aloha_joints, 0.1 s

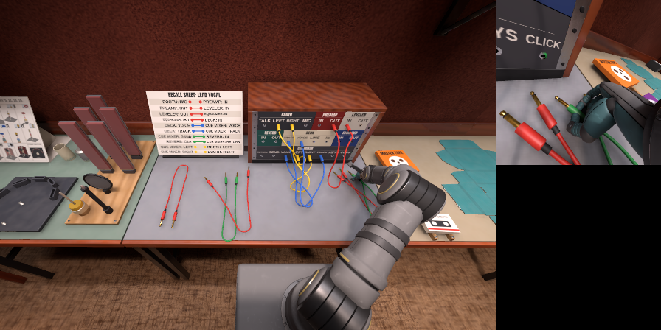R joints 47 59 14 78 -29 5 44, 562 -332 -1, 25 20 -95, 60 -80 -1, 2, tips 15 28 89, 15 47 91, 5 38 53. Torso joints 560. Base. Head 0 49. Camera 17 158 709, 66 0 -75, 0 -100 0
[0.815, 1.025, 0.236, 1.356, -0.511, 0.093, 0.773, 0.02, 0.015, 0.028, 0.089, 0.015, 0.047, 0.091, 0.005, 0.038, 0.053, 0.560, 0.000, 0.000, 0.000, -0.001, 0.851]

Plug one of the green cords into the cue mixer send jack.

[0.922, 1.089, 0.376, 1.331, -0.516, 0.062, 0.728, 0.00, 0.016, 0.037, 0.086, 0.017, 0.038, 0.086, 0.005, 0.037, 0.053, 0.559, 0.000, 0.000, 0.000, -0.001, 0.851]
